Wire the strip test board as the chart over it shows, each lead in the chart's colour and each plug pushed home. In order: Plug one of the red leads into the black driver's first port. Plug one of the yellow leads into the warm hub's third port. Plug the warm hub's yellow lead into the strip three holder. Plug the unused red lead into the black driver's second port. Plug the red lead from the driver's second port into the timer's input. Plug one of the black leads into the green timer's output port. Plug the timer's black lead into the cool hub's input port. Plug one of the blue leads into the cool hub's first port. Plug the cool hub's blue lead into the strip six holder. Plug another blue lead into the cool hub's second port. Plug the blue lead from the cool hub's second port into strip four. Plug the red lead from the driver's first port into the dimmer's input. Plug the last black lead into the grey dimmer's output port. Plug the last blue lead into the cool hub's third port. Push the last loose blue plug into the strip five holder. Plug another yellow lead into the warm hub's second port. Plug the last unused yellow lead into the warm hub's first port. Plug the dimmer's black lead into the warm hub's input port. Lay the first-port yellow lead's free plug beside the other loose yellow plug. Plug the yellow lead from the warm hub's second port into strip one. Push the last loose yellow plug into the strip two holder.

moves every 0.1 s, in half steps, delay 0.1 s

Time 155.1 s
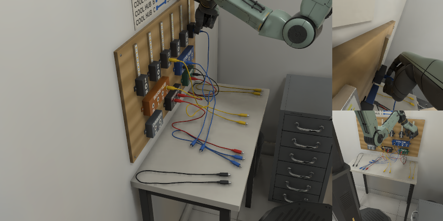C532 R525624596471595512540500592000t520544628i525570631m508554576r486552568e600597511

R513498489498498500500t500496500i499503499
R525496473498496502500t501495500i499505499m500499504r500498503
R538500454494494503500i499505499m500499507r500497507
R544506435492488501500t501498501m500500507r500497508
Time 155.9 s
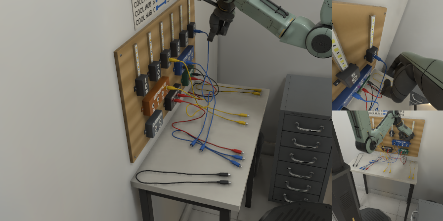C532 R538628576470595500527509596008t522538629i523577630m508553586r486549578e617601499

R525558391481454492500i500499500m500500502r500500501
R515566386481448490500
R502574383481440490500
R492578382481436492500
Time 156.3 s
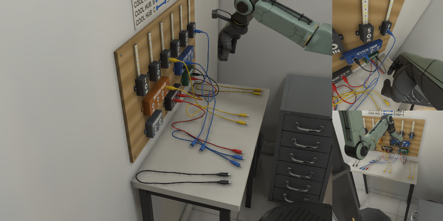C532 R544640551480596479494520598007t522538629i524576630m508552589r486549579e632601489

R485578385483434496500
R479578388484432500500
R475580392486434505500
R470578398489438513500
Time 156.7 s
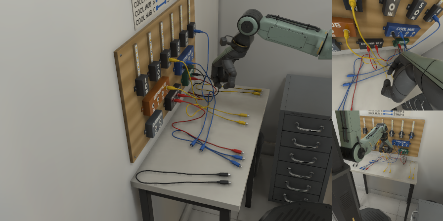C532 R542657524500593463450532580007t522538629i524576630m508552590r486549580e639601487

R465574409494444521500
R460570424499450526500
R454562442501462532500
R452556463503474534500
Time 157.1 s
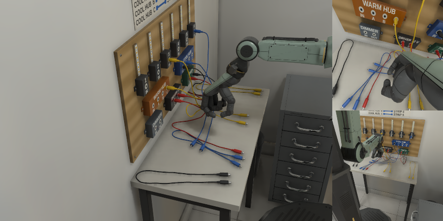C532 R535674504506592461417526549007t522538629i524576630m508552590r486549580e640601488

R456552480503486532500
R461548494501496528500
R474538501500504522500
R484526504499506514500
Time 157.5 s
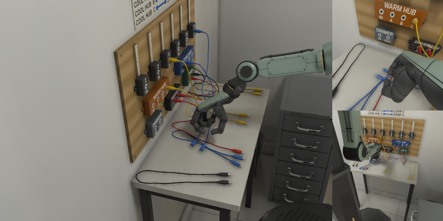C532 R525685499491592463408506538007t522538629i524576630m508552590r486549580e637601489

R492514503501504508500
hold
hold
hold
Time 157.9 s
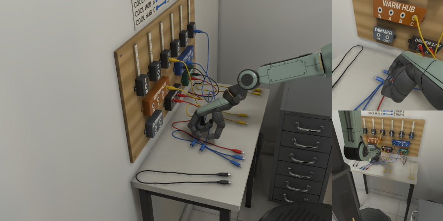C532 R523689499484591463408500540007t522538629i524576630m508552590r486549580e636601490

R499506492498500496500
R496512484495498492500
R494516479495498490500
R496520478497498490500
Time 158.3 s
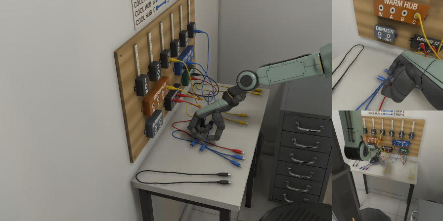C532 R522690497486591461408503540007t522538629i524576630m508552590r486549580e634601490

R499520486497500492500
R501516494500498496500
R511512493500492500500
R521510492500486500500
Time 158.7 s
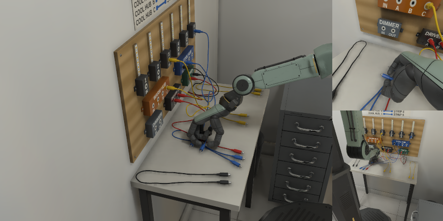C532 R522694494492591460408509539007t522538629i524576630m508552590r486549580e631602491

R518510494500490500500
R506508499
R502506500i500499500
Rt501504498i501495498m500500498r500500498
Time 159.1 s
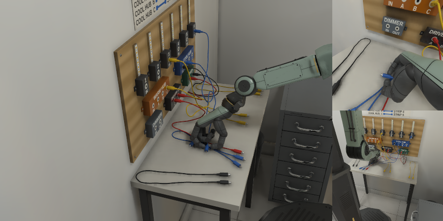C532 R525696493494591459406508532007t522538628i524575630m508552590r486549580e632602491

Rt501509496i502490496m500499496r500500496
Rt501513494i502488494
Rt500510496i501491496m500500496r500500497
Rt499498502i499501502m500501503r500500503
